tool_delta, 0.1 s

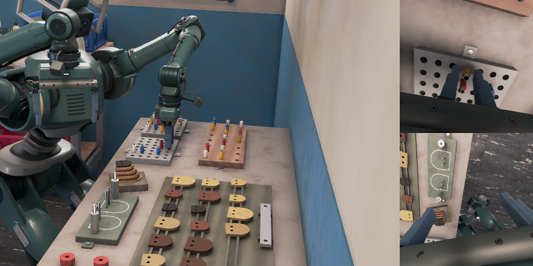R -283 393 1174, 0 100 0, -96 0 -28, 110. L -70 597 1588, -1 100 1, -11 1 -99, 24. Base. Camera 640, 1 33 94, 100 -4 0

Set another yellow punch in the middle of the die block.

R500500500 L500500489 B500500500
